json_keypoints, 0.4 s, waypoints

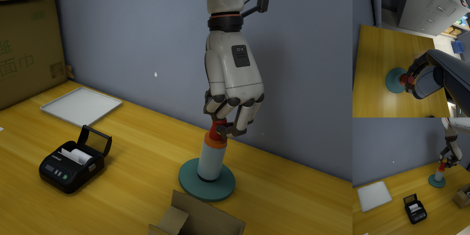R 702 0 947, 9 30 -95, -25 -92 -31, 24, tips 20 45 175, 33 89 177, 8 91 177, -15 61 79, -31 59 72. Camera 260 -281 1262, 61 58 -54, 73 -68 10
{"arm": {"points": [690.5, -36.1, 1060.9, 707.1, 19.8, 953.8, 696.0, -20.4, 940.0], "thumb": [20.2, 45.0, 175.2], "index": [33.0, 89.3, 177.4], "middle": [8.2, 91.2, 176.8], "ring": [-14.6, 61.3, 79.0], "little": [-31.5, 59.2, 72.3]}}

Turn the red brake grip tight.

{"arm": {"points": [668.8, -16.3, 1058.9, 715.5, 4.2, 949.3, 690.0, -6.5, 940.3], "thumb": [24.7, 70.6, 166.2], "index": [31.1, 76.3, 173.4], "middle": [8.6, 78.2, 171.8], "ring": [-14.9, 61.8, 78.6], "little": [-30.4, 59.2, 72.8]}}
